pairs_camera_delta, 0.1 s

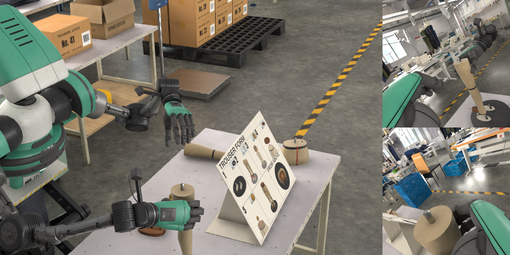R -22 206 1435, 18 2 98, 98 5 -18, 50, tips 15 16 124, 21 80 125, 4 81 125, -13 77 121, -28 77 109. L -55 44 1646, 1 100 -10, -35 9 93, 96, tips 15 12 123, 21 -106 124, 4 -106 125, -13 -107 122, -28 -104 102. Base. Camera 1103, -3 -89 -45

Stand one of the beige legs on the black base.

R: position x=+2 y=+10 z=+7 rotation rx=-2.2 ry=-0.4 rz=+0.8 grip=-15 thumb thumb_x=+2 thumb_y=+26 thumb_z=-6 index index_x=-1 index_y=-13 index_z=-2 middle middle_x=+0 middle_y=-9 middle_z=-2 ring ring_x=+1 ring_y=-4 ring_z=+0 little little_x=+0 little_y=+0 little_z=+0 | L: position x=+0 y=+0 z=+0 thumb thumb_x=+0 thumb_y=+0 thumb_z=+0 | base forward=+0 left=+0 turn_left=+0.0
